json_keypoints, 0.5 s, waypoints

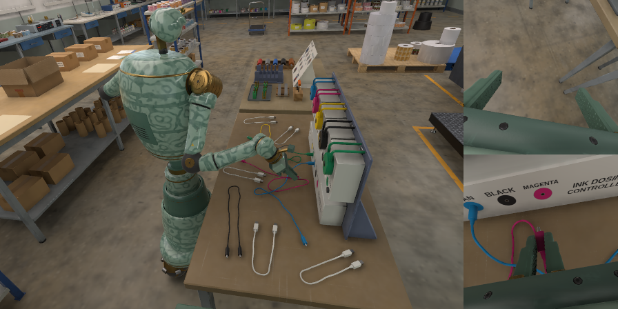R 136 -618 942, 37 -55 -75, -82 -57 0, 13. L 364 404 1038, 66 1 -75, 1 -100 0, 110. Base. Camera -657 -984 1674, 60 54 -58, 64 -77 -5
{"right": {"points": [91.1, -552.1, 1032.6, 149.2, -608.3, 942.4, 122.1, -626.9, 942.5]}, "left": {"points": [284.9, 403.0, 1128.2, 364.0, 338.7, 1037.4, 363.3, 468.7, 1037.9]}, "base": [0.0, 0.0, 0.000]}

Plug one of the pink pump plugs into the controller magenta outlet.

{"right": {"points": [117.0, -598.1, 1015.4, 165.4, -661.4, 925.2, 148.2, -671.6, 925.3]}, "left": {"points": [284.0, 403.8, 1127.0, 364.0, 338.6, 1037.6, 363.9, 468.6, 1037.3]}, "base": [0.0, 0.1, 0.001]}
